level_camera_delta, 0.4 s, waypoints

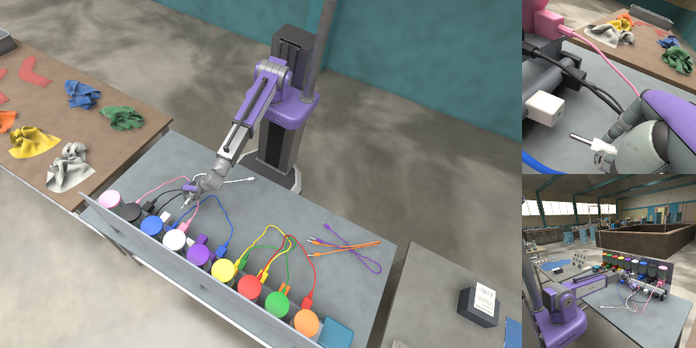R -277 1212 657, -19 95 -26, -83 -1 56, 0, tips 15 38 122, 16 61 122, 7 33 70, -8 29 63, -17 31 56. Base. Camera 1309, 5 83 56, 100 -6 0

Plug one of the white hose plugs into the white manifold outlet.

R464539505499500501501t504534480i507467485m500500501r500499499l500500501 B500499500
